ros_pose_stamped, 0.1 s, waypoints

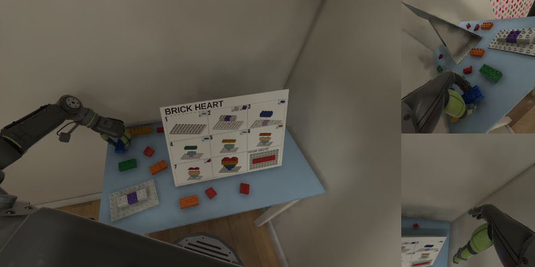R 586 -109 549, -1 0 -100, 100 0 -1, 96, tips 15 -12 123, 21 106 124, 4 106 125, -13 107 122, -28 104 102. L 400 437 36, 1 0 -100, -24 97 0, 27, tips 15 -25 124, 23 -68 125, 6 -67 125, -10 -40 64, -21 -40 57. Base. Camera 95 21 651, 58 15 -80, 25 -97 0
right_pose: {position: {x: 0.5857, y: -0.1085, z: 0.5493}, orientation: {x: -0.707, y: -0.707, z: 0.003, w: 0.001}}
right_gripper: {position: 0.0960}
right_thumb: {thumb_x: 0.0149, thumb_y: -0.0120, thumb_z: 0.1231}
right_index: {index_x: 0.0211, index_y: 0.1056, index_z: 0.1242}
right_middle: {middle_x: 0.0039, middle_y: 0.1062, middle_z: 0.1253}
right_ring: {ring_x: -0.0125, ring_y: 0.1067, ring_z: 0.1216}
right_little: {little_x: -0.0281, little_y: 0.1044, little_z: 0.1022}
left_pose: {position: {x: 0.4001, y: 0.4370, z: 0.0364}, orientation: {x: -0.119, y: 0.993, z: 0.000, w: 0.004}}
left_gripper: {position: 0.0274}
left_thumb: {thumb_x: 0.0151, thumb_y: -0.0254, thumb_z: 0.1239}
left_index: {index_x: 0.0233, index_y: -0.0681, index_z: 0.1253}
left_middle: {middle_x: 0.0063, middle_y: -0.0674, middle_z: 0.1252}
left_ring: {ring_x: -0.0097, ring_y: -0.0401, ring_z: 0.0640}
left_little: {little_x: -0.0209, little_y: -0.0395, little_z: 0.0572}
base: {forward: 0.0000, left: 0.0000, turn_left: 0.000}

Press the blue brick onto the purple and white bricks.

right_pose: {position: {x: 0.5850, y: -0.1090, z: 0.5496}, orientation: {x: -0.707, y: -0.707, z: 0.002, w: 0.001}}
left_pose: {position: {x: 0.3665, y: 0.4076, z: 0.0864}, orientation: {x: 0.019, y: 1.000, z: -0.001, w: 0.003}}
left_gripper: {position: 0.0131}
left_thumb: {thumb_x: 0.0158, thumb_y: -0.0373, thumb_z: 0.1211}
left_index: {index_x: 0.0233, index_y: -0.0620, index_z: 0.1242}
left_middle: {middle_x: 0.0061, middle_y: -0.0611, middle_z: 0.1234}
left_ring: {ring_x: -0.0097, ring_y: -0.0402, ring_z: 0.0610}
left_little: {little_x: -0.0200, little_y: -0.0394, little_z: 0.0549}
base: {forward: -0.0001, left: 0.0004, turn_left: 0.000}
